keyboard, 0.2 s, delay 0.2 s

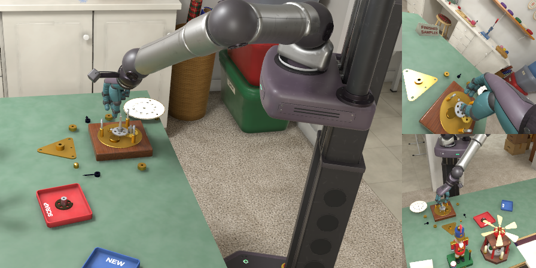R -157 857 1432, -3 100 4, -43 -6 90, 23, tips 15 28 124, 24 66 126, 7 66 125, -10 40 65, -21 39 59. Base. Camera 977, 6 54 84, 99 -11 0

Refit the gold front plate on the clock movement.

> a35 f25 s11 q13 l1 z8
